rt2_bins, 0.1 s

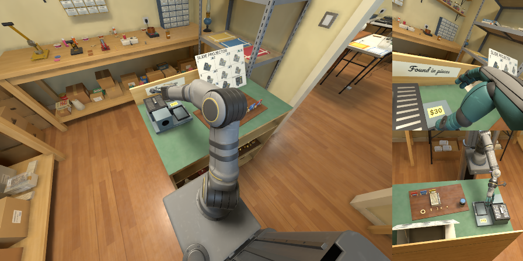R 629 -68 173, 48 9 -87, 63 -73 27, 70, tips 13 -2 104, 20 81 105, 6 81 105. Base. Camera 4 120 641, 53 -31 -79, -51 -86 0

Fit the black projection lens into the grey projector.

0 118 111 125 136 126 131 31 128 128 128 128 128 128 128 128 128 128 128 128
